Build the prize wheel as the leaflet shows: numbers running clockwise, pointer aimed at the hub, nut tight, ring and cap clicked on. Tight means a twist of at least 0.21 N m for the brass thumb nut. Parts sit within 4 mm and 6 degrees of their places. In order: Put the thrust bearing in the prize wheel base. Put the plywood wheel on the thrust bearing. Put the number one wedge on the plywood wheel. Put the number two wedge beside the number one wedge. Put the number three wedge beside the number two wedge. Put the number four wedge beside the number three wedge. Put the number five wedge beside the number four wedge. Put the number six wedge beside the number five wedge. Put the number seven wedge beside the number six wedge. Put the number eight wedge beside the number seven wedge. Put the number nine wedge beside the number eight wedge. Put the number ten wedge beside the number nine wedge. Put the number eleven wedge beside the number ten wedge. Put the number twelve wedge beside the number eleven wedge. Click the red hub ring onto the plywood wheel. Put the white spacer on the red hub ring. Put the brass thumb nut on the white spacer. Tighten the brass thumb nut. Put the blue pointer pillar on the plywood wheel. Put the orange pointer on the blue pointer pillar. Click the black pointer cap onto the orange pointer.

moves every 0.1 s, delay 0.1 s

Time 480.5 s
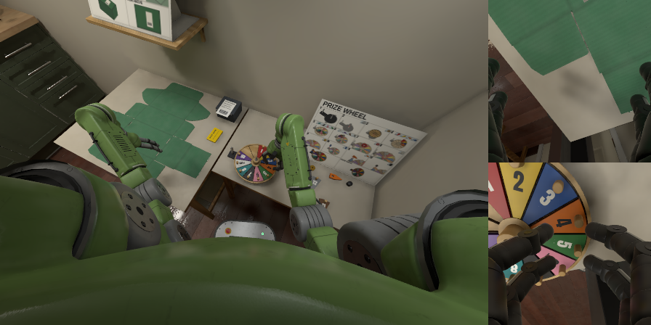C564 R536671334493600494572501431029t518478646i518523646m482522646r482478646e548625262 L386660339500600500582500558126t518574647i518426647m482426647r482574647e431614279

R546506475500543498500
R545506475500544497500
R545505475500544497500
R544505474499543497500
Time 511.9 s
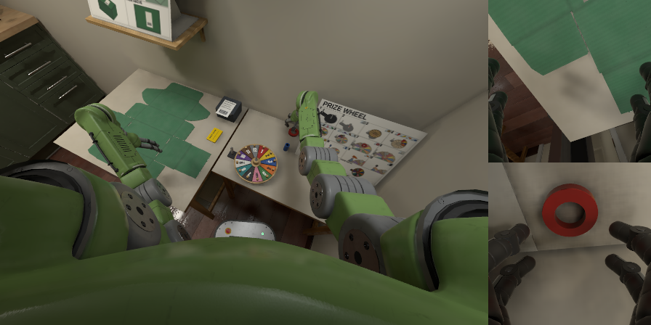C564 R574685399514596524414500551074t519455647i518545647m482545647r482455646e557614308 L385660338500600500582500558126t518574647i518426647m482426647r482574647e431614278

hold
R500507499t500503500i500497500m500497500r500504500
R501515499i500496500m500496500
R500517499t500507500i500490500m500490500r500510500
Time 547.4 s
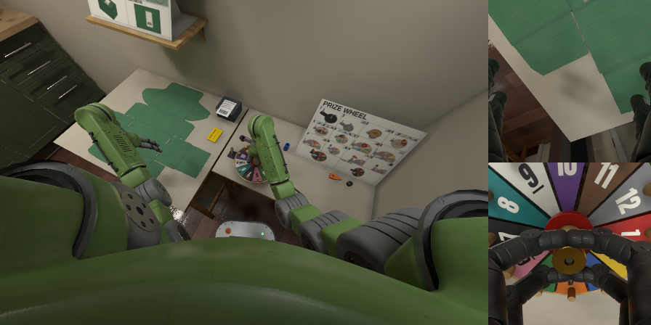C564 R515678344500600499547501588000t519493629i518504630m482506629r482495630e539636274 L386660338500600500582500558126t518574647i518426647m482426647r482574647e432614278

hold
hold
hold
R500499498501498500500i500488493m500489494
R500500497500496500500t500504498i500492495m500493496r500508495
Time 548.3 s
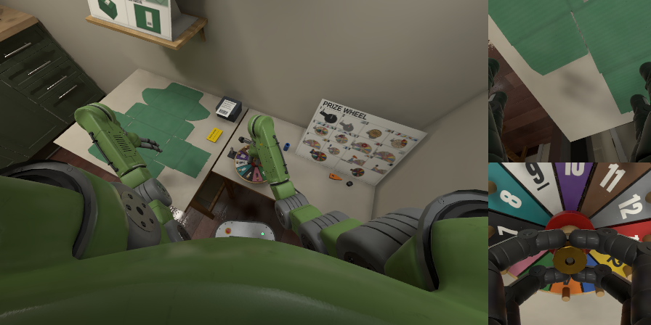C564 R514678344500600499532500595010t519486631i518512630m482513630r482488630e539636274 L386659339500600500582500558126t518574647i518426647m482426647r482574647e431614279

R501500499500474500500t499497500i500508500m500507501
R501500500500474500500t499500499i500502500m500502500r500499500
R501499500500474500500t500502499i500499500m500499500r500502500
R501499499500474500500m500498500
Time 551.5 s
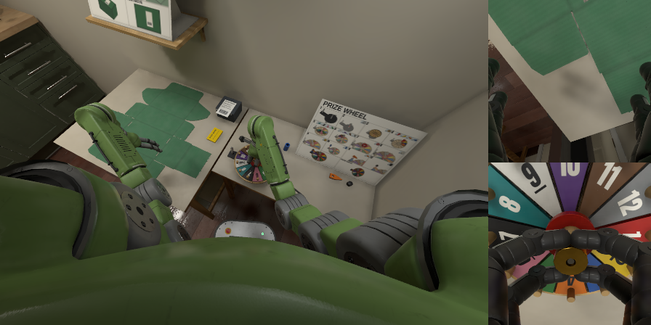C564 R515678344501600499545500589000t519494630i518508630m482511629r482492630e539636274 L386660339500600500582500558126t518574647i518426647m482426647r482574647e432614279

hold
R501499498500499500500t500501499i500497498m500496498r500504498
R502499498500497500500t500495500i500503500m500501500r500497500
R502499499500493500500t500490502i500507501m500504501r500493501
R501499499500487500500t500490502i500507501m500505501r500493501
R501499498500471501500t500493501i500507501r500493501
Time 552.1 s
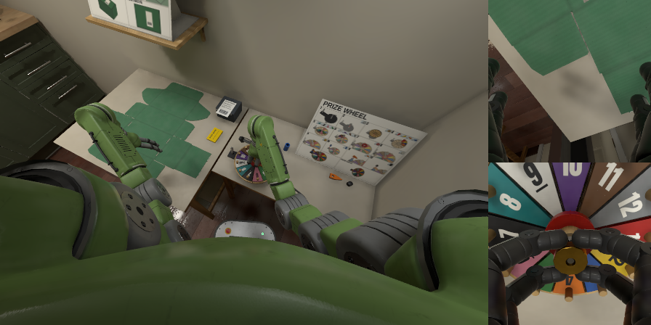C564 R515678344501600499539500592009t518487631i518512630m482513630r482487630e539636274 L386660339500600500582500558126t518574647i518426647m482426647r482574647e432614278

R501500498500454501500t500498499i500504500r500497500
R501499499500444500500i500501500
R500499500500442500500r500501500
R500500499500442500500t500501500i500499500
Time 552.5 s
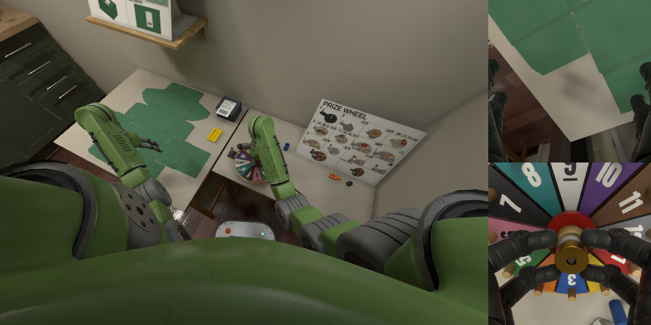C564 R515678343501600500475501597018t518483630i518517631m482516631r482483631e539635273 L386659339500600500582500558126t518574647i518426647m482426647r482574647e431614279

R501499499500442500500m500499500
R501499499500442500500
R501499499500442500500
R501500499500442500500
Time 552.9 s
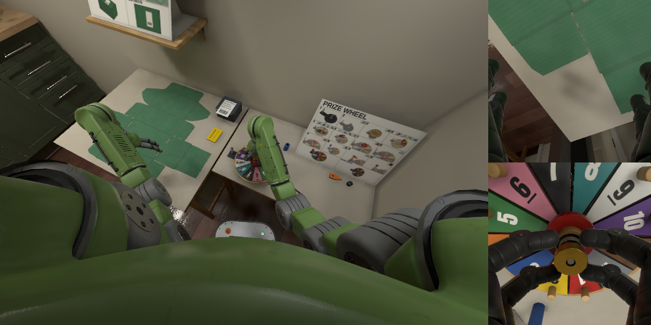C564 R515678344501600500411501546016t518484630i518516631m482516630r482484631e540634273 L386659339500600500582500558126t518574647i518426647m482426647r482574647e431614279

R501500499500443500500
R501499499500443500500
R501499499500442500500
R500499499500442500500
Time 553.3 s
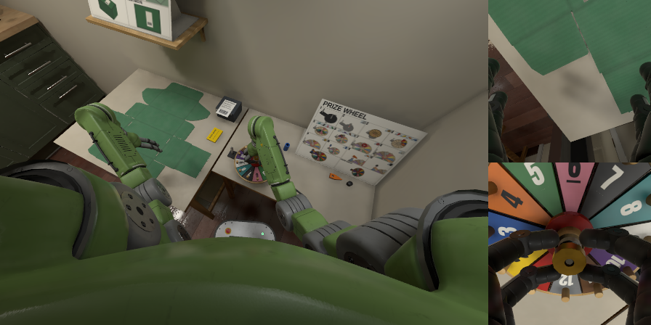C564 R515678343501600500406501466016t518484630i518516631m482516630r482484631e540633272 L386660339500600500582500558126t518574647i518426647m482426647r482574647e431614279

R501500499500442500500
R501500499500442500500
R501500499500442501500
R501499499500443501500
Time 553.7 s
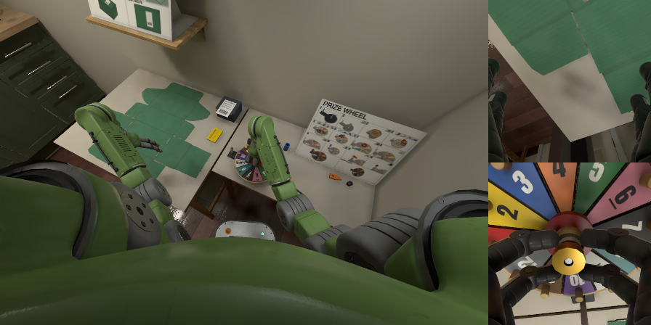C564 R515678343500600500461500408016t518484630i518516631m482516630r482484631e540631272 L386659339500600500582500558126t518574647i518426647m482426647r482574647e431614279

R501499499501442500500
R501499499501442500500
R500499499500442500500
R501499499500442500500
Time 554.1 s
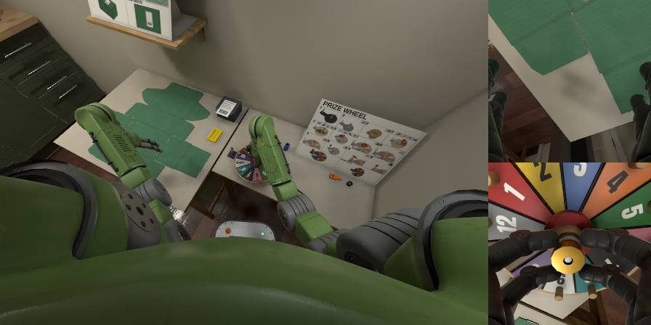C564 R515678344499600500542501409016t518484630i518516631m482516630r482484631e540629272 L386659339500600500582500558126t518574647i518426647m482426647r482574647e431614279

R501499499500442500500
R501500499500443500500
R501500499500442500500
R501499499500442501500
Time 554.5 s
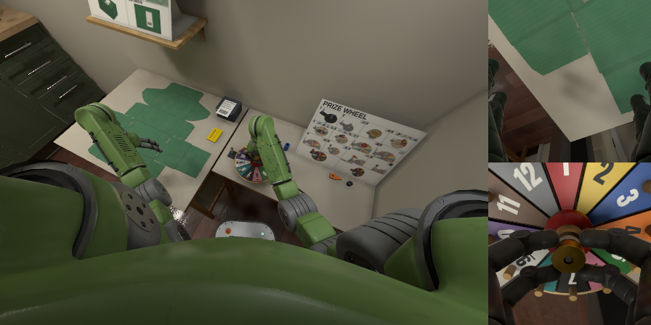C564 R515678343500600499592500460016t518484630i518516631m482516630r482484631e540627272 L386660339500600500582500558126t518574647i518426647m482426647r482574647e431614279

R501499499500446501500
R500499499501466500500
R501499499501487500500
hold
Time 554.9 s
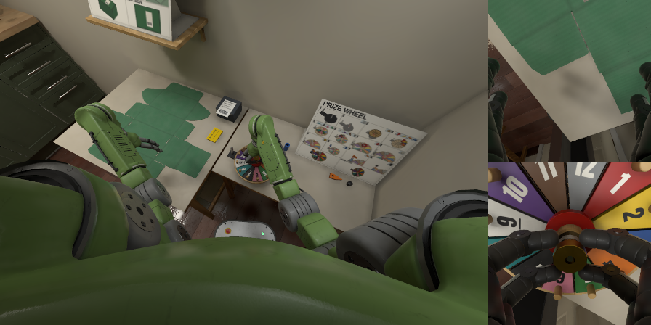C564 R514678343500600500595500530016t518484630i518516631m482516630r482484631e540625271 L386659339500600500582500558126t518574647i518426647m482426647r482574647e431614279

R501499500500500500500
hold
hold
R501500498500501500500t500502500i500497500m500497500r500503500
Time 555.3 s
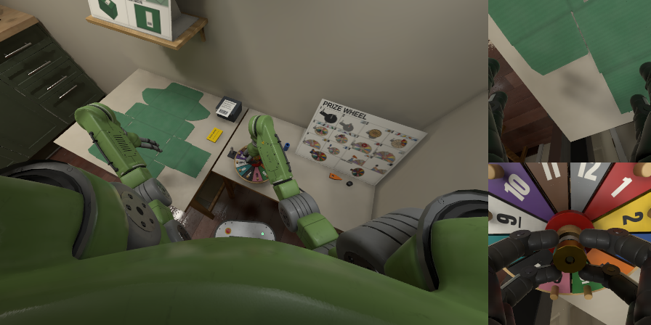C564 R515678344500600499595500531016t518484630i518516631m482516630r482484631e540625272 L386659339500600500582500558126t518574647i518426647m482426647r482574647e431614279

R501500498500502500500t500504500i500495500m500495500r500505500
R501500499500503500500t500504500i500495500m500495500r500505500
R501499499500503500500t500499500i500500499m500495500r500505500
R501499499500504500500i500501500m500495500r500505500
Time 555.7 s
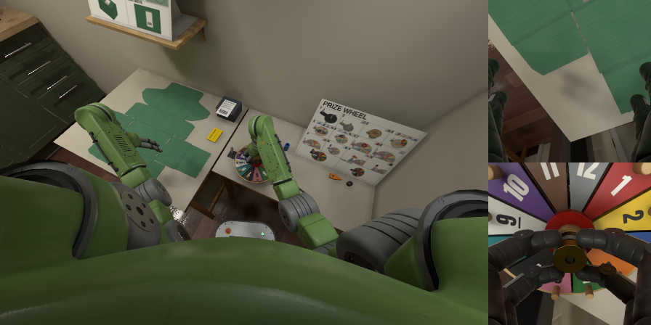C564 R515678344500600499596500528009t518487631i518513631m482511631r482489631e540625272 L386659339500600500582500558126t518574647i518426647m482426647r482574647e431614279

R500499499500505501500m500495500r500505500
R500500499500510501500m500495500r500501500
R501500499500517500500t500504499i500495498m500496497r500504497
R501500499500532500500t500507497i500490495m500492494r500508494
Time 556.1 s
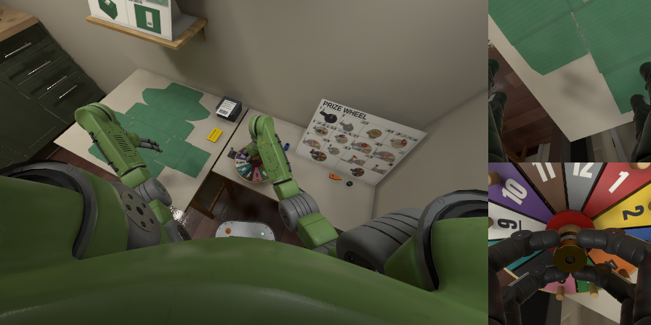C564 R515678344499600499599501517012t518485630i518514631m482508632r482492631e540625272 L386659339500600500582500558126t518574647i518426647m482426647r482574647e431614279

R500499499500546500500t500508496i500488494m500490493r500511493
R500499499500553500500t500506497i500492496m500492495r500509495
R500498499500554500500i500492496m500491495r500509495
R501498499500554500500t500506497i500491495m500490494r500510494
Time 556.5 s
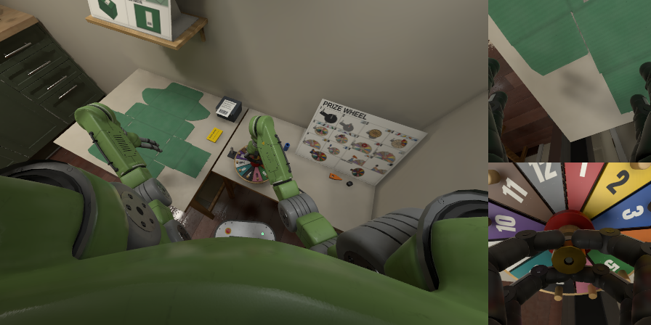C564 R515678343499600499593500463005t519489629i518510629m482506630r482494629e540627271 L386660339500600500582500558126t518574647i518426647m482426647r482574647e431614278

R501498499500555500500i500490494
R501498499500555499500t500508496i500489494m500488493r500512493
R501498499500555499500
R501498499500555500500
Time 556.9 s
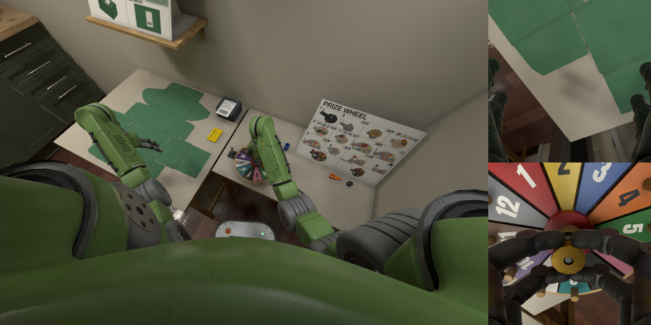C564 R515678343500600500531500405003t519490630i518509629m482506630r482494630e540630272 L386660339500600500582500558126t518574647i518426647m482426647r482574647e432614278

R501498499501555500500
R501498498501555500500
R501498498500555500500
R502499498500555500500
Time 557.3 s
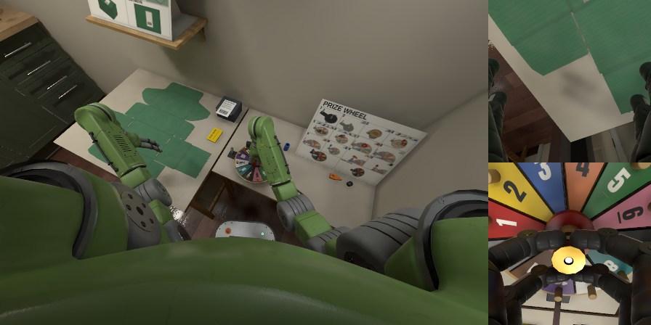C564 R515678343500600501463501407002t519490630i518508629m482506630r482494630e540631271 L386660338500600500582500558126t518574647i518426647m482426647r482574647e432614278

R502498498500555500500
R501498498500555501500
R501498498500555501500
R501498497500555500500
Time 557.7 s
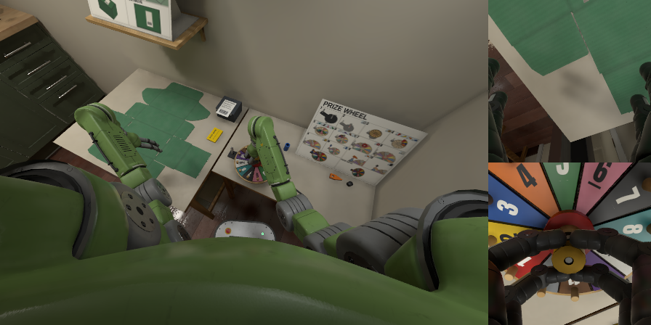C564 R515678343500600501405500470002t519490630i518508629m482506630r482494630e540633272 L386660338500600500582500558126t518574647i518426647m482426647r482574647e432614278

R501498497500555500500
R501498497500555500500
R501498497500554500500
R500498497500554500500
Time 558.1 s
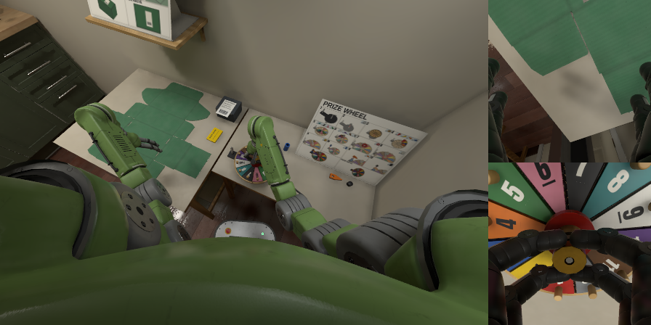C564 R515678343501600500411501546001t519491630i518508629m482506630r482494630e539634272 L386660338500600500582500558126t518574647i518426647m482426647r482574647e432614278

R500498497500555501500
R500498497501555501500
R500498497501555500500
R500498498500555500500
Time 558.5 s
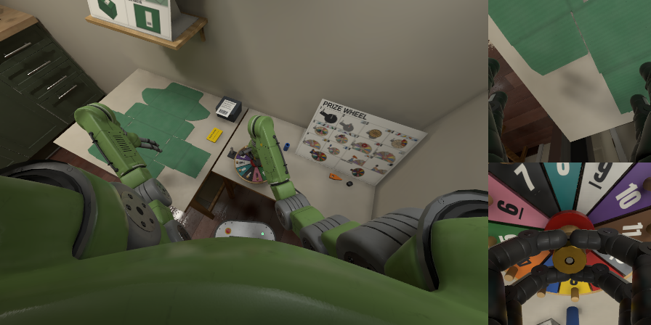C564 R515678343501600500469500595001t519491630i518508629m482506630r482494630e539635273 L386659338500600500582500558126t518574647i518426647m482426647r482574647e431614278

R500498498500552500500
R500498498500533501500
R500498498500513501500
hold
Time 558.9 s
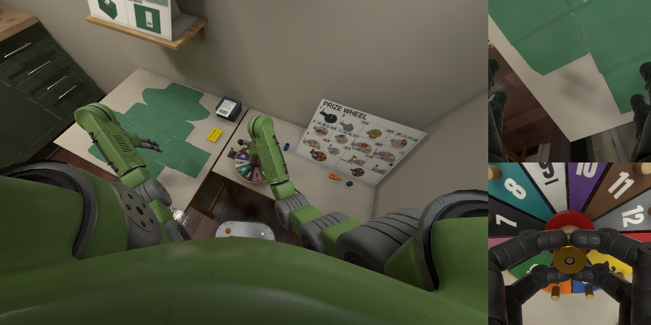C564 R515678343501600499526501597001t519491630i518508629m482506630r482494630e539636273 L386660338500600500582500558126t518574647i518426647m482426647r482574647e431614278

hold
R500498498501498500500t500507496i500489494m500487492r500513493
R500498498501496500500t500504497i500493496m500492495r500507495
R500499498500493500500t500498500i500501500m500502499r500498499
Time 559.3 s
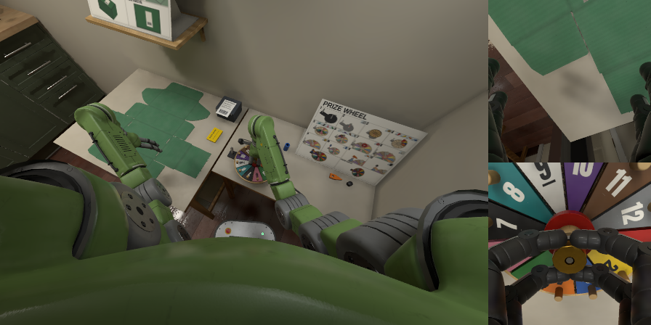C564 R515678343501600500527500596001t519491630i518508629m482506630r482494630e539636273 L386660338500600500582500558126t518574647i518426647m482426647r482574647e431614278

R500499498500487500500t500493501i500507501m500509500r500491500
R500499498500470500500t500493501i500507500m500510500r500490500
R500499498500453500500t499494501i500506501m500509501r500490501
R500500499500444500500t500498500m500507500r500495500
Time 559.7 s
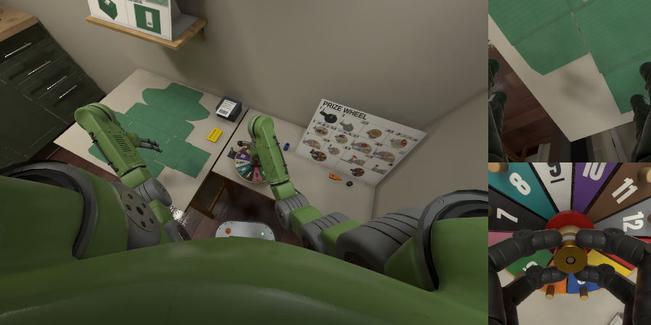C564 R515678343501600500497500600015t519484631i518515630m482514630r482486630e539635273 L386660339500600500582500558126t518574647i518426647m482426647r482574647e431614279

R501500499500442500500i500501500m500502500r500499500
R501500500500443500500t500501500i500499500m500499500r500501500
R501500499500443500500
R501499499500443500500
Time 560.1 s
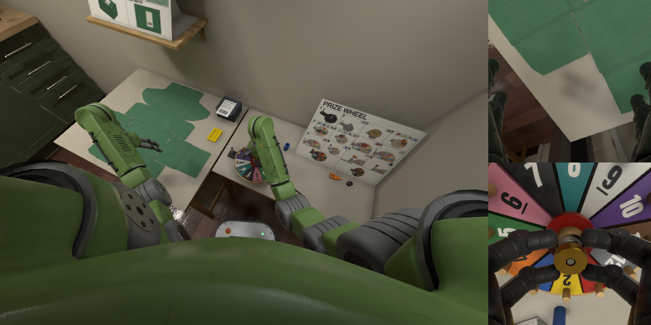C564 R515678344501600500432500574017t519483631i518517631m482518631r482483630e540635273 L386660339500600500582500558126t518574647i518426647m482426647r482574647e432614279

R501499499500443500500m500499500
R501499499500443500500
R501499499500443500500
R501500499500442500500
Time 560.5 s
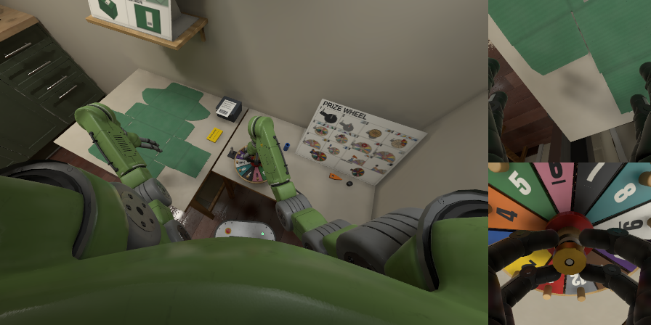C564 R515678344500600501400500501016t518484631i518516631m482516631r482484630e540634273 L386660339500600500582500558126t518574647i518426647m482426647r482574647e431614279

R501500499500442500500
R501499499500443500500
R501499499500443500500
R500499499500443500500
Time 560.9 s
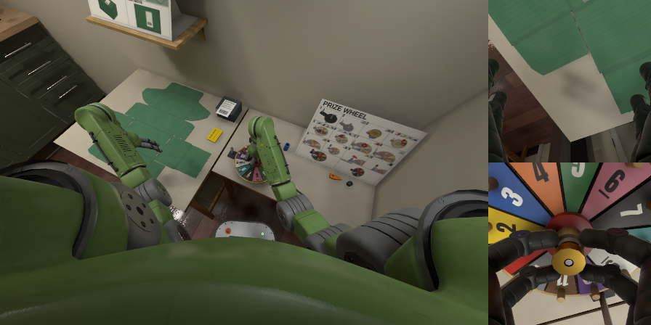C564 R515678344500600500439500421016t518484631i518516631m482516631r482484630e540632272 L386660339500600500582500558126t518574647i518426647m482426647r482574647e431614279

R501500499500443500500
R501499499501443500500
R501499499501443500500
R500499499500443500500
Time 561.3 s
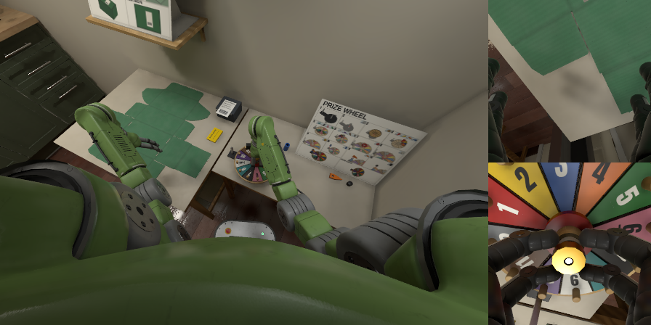C564 R515678343500600500517500401016t518484631i518516631m482516631r482484630e540630272 L386660339500600500582500558126t518574647i518426647m482426647r482574647e431614279

R501500499500442500500
R501499499500443501500
R501499499500443501500
R501499499500443500500
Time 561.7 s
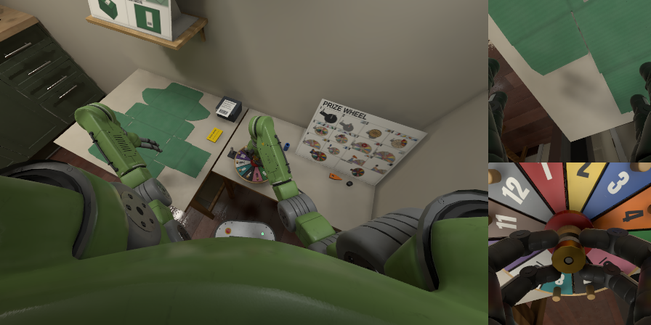C564 R515678344499600500584500445016t518484631i518516631m482516631r482484630e540627272 L386660339500600500582500558126t518574647i518426647m482426647r482574647e431614279

R501500499500443500500
R501500499500443500500
R501500499500446500500
R500499499501465500500
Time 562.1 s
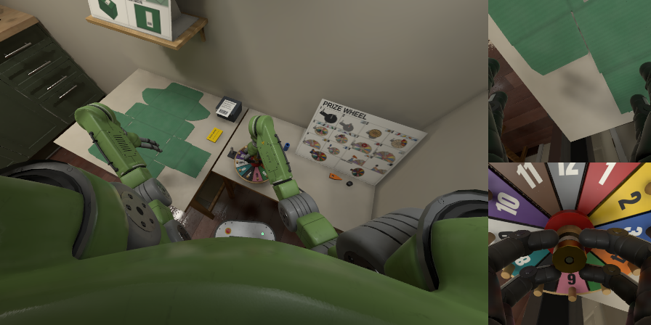C564 R515678344500600499597500523016t518484631i518516631m482516631r482484630e540625272 L386660339500600500582500558126t518574647i518426647m482426647r482574647e431614279

hold
R501499499
hold
hold
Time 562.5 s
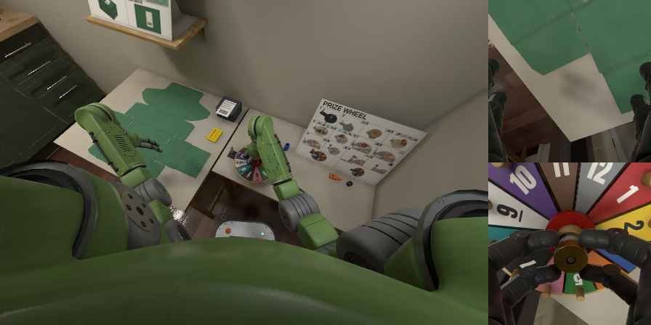C564 R515678344500600500591500543016t518484631i518516631m482516631r482484630e540625271 L386660339500600500582500558126t518574647i518426647m482426647r482574647e431614279

hold
R501499499
hold
hold
R501499499
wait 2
Rt500505500i500495500m500495500r500505500
R501500499500502500500
R501499499500503500500t500504500i500495500m500495500r500505500
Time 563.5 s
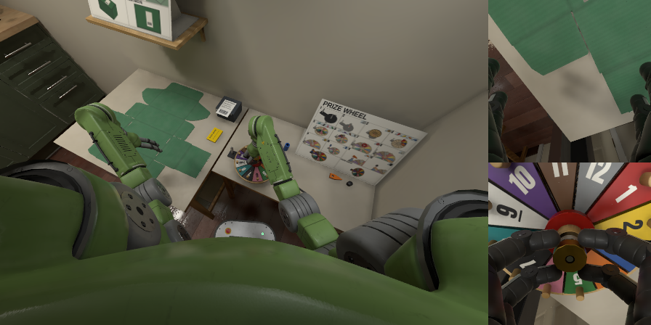C564 R515678344500600500591500542010t518487631i518513631m482513631r482487630e540625271 L386660339500600500582500558126t518574647i518426647m482426647r482574647e431614279

R501499499500503500500t500498500i500501500m500495500r500505500
R501499499500504501500m500495500r500505500
R501500499500505501500i500501499m500495500r500505500
R501500499500510500500t500501499i500499499m500497499r500500499
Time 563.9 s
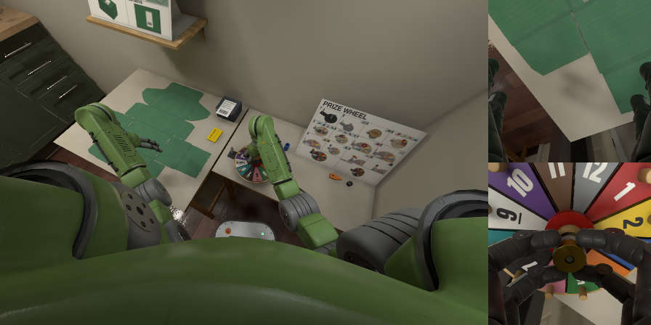C564 R515678344500600499593501537012t518486631i518514631m482509631r482491631e540625271 L386660339500600500582500558126t518574647i518426647m482426647r482574647e432614279

R500499499500517500500t500504498i500494497m500496497r500504497
R500499499500532500500t500507496i500490495m500492494r500508494
R501499499500546500500t500506497
R501499499500554500500i500492496r500507496
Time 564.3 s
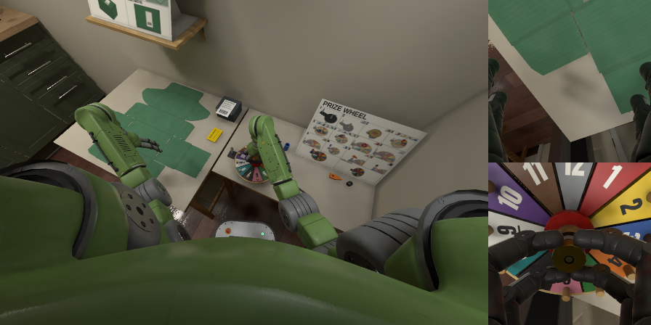C564 R515678343500600499600500494006t518488629i518510629m482507629r482493629e540626271 L386660339500600500582500558126t518574647i518426647m482426647r482574647e431614279

R500498499500556500500t500505497i500492496m500492495r500508496
R501498499500556500500t500506497i500491495m500491494r500509495
R501499499500556500500m500490494
R501499499500556500500t500508496i500489494m500489494r500511494
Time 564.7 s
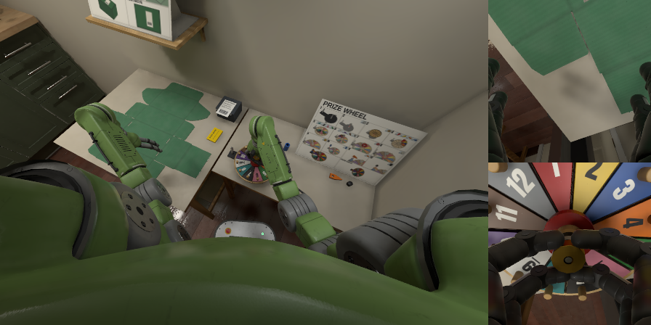C564 R515678343499600500573500431004t518489629i518509629m482506629r482494629e540628272 L386659339500600500582500558126t518574647i518426647m482426647r482574647e432614279

R501498499500556500500
R501498499500557500500
R502498499500557500500
R502499499500556500500
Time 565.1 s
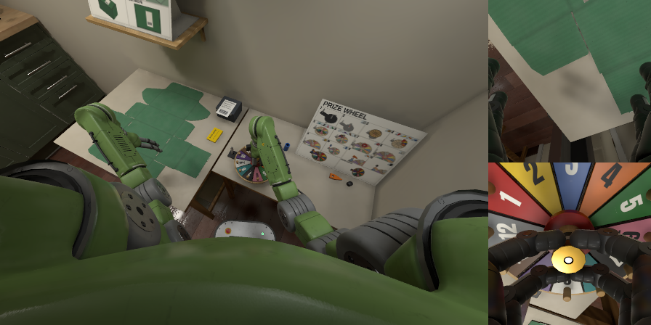C564 R515678343499600500490500400002t518490629i518508629m482506630r482494629e540631271 L386660338500600500582500558126t518574647i518426647m482426647r482574647e432614278

R502499498500556500500
R502498498500556500500t500508496i500490494m500488493r500512493
R502499498500556500500
R502499498500556500500
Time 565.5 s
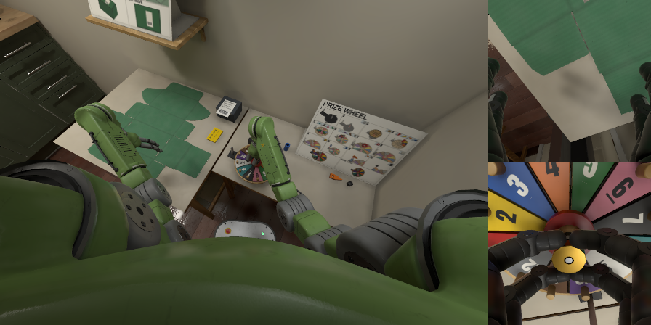C564 R515678343500600501422501438001t519491630i518508629m482506630r482494629e540632272 L386660338500600500582500558126t518574647i518426647m482426647r482574647e432614278

R501498497500556500500
R501499497500557500500
R501499497500556500500
R501498497500556501500
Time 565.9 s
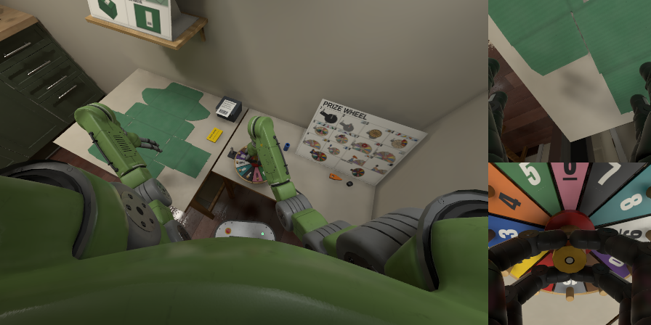C564 R515678343501600501401501513001t519491630i518508629m482506630r482495630e540634272 L386660338500600500582500558126t518574647i518426647m482426647r482574647e432614278

R501499497500556501500
R501499497500557500500
R501498497500556500500
R500498498500556500500
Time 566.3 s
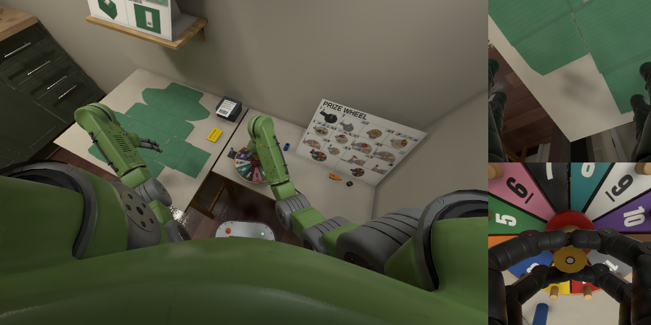C564 R515678343501600500433501574001t519491630i518508629m482506630r482495629e540634273 L386660338500600500582500558126t518574647i518426647m482426647r482574647e432614278

R500499498500556501500
R500498498500556501500
R500498498500552500500
R500498498500534500500
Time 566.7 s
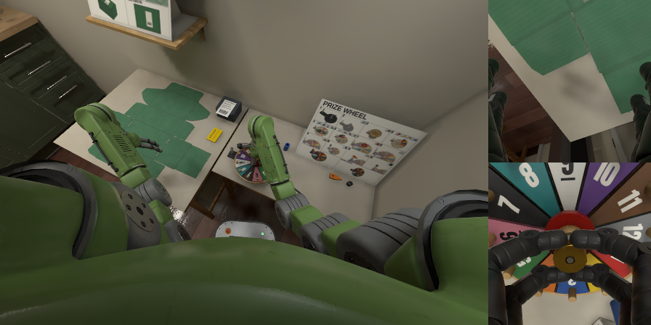C564 R515678343501600499515501599001t519491630i518508629m482506630r482495630e539635274 L386659338500600500582500558126t518574647i518426647m482426647r482574647e431614278

hold
hold
hold
R501499498501498500500t500505496i500491495m500490493r500509494
R501499498501496500500t500500499i500497498m500497497r500501498
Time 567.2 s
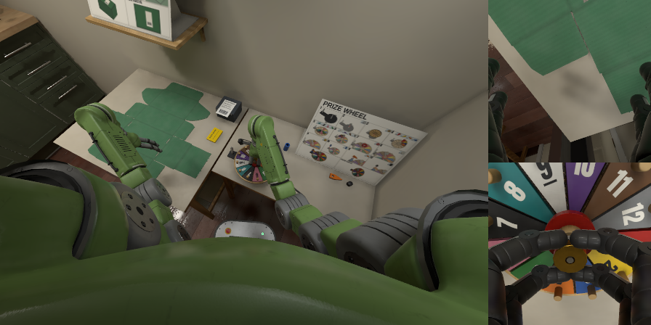C564 R515678343500600499527501596001t519491630i518508629m482506630r482495630e539635273 L386660338500600500582500558126t518574647i518426647m482426647r482574647e431614278

R500499498500493500500t500495501i500505501m500507500r500493501
R500499498500487500500t500493501i500507501m500510500r500490501
R500499498500470500500t500494501i500507501m500510501r500490501
R501500499500453500500i500506501m500507501r500493501
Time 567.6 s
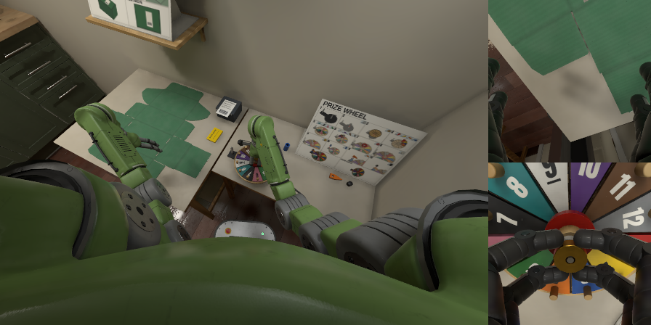C564 R515678343501600500513500599012t519485631i518514630m482513630r482487630e539635273 L386659339500600500582500558126t518574647i518426647m482426647r482574647e431614279

R501500499500444500500t500499500i500502500m500502500r500498500
R501500499500442500500
R501499499500442500500i500499500m500499500
R501500499500442500500i500499500m500499500
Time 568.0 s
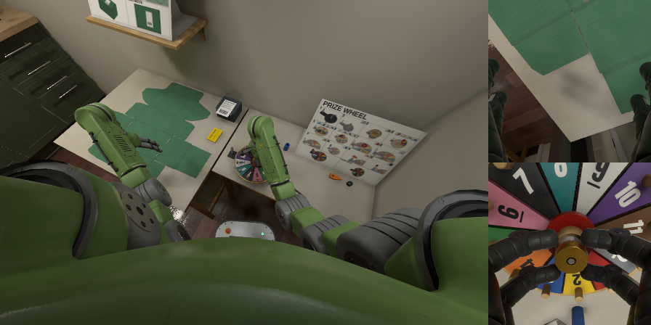C564 R515678343501600500438500579018t519483631i518517631m482517630r482484631e540635273 L386660339500600500582500558126t518574647i518426647m482426647r482574647e432614279

R501499499500442500500
R501500499500442500500
R501499499500442500500
R501500499500442500500
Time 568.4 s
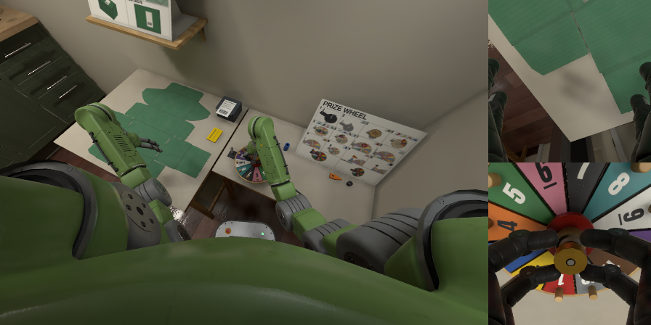C564 R515678344500600501400500507017t519483631i518516631m482516631r482484631e540634272 L386660339500600500582500558126t518574647i518426647m482426647r482574647e431614279

R500499499500442500500
R501499499500443500500
R501499499500443500500
R501500499500442500500
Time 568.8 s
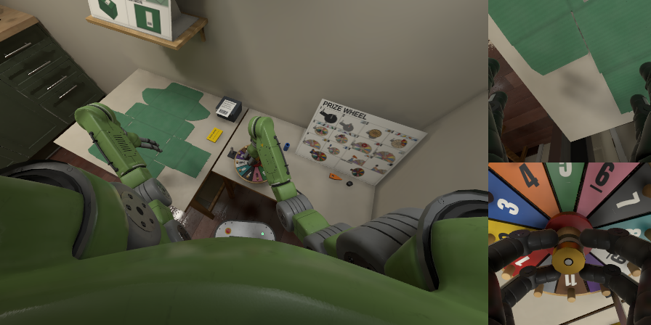C564 R515678343500600501421500439017t519483631i518516631m482516631r482484631e540632272 L386660339500600500582500558126t518574647i518426647m482426647r482574647e431614279

R501500499500442500500
R501499499500442500500
R501499499500442500500
R501499499500442500500
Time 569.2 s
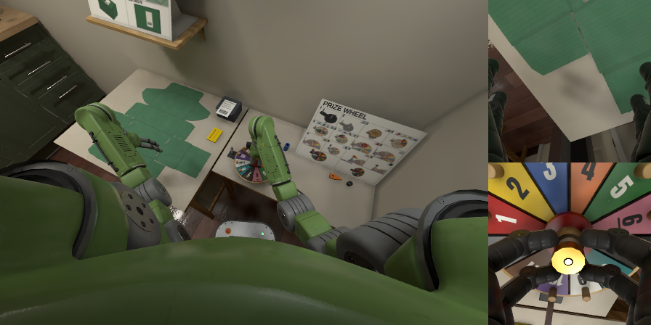C564 R515678343500600500502500400017t519483631i518516631m482516631r482484631e540630272 L386660339500600500582500558126t518574647i518426647m482426647r482574647e431614279

R501499499501443501500
R501500499501443501500
R500500499500442500500
R500499499500442500500
